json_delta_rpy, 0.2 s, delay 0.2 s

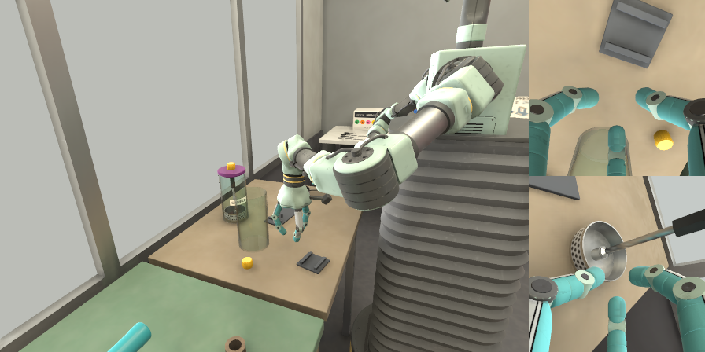R 491 -140 70, 82 29 -50, 53 -73 43, 28, tips 0 -22 146, 19 11 147, -19 11 147. L 418 325 82, 2 2 -100, -59 81 0, 41, tips 0 29 147, 24 -14 147, -24 -14 147. Base. Camera 164 1010 520, 42 -84 -34, -90 -43 -5

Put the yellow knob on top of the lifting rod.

{"right": {"position": {"x": -0.1, "y": 0.3, "z": 0.1}}, "left": {"position": {"x": 39.4, "y": 22.8, "z": 1.2}, "rotation": {"roll": -0.6, "pitch": 0.5, "yaw": 2.1}}}
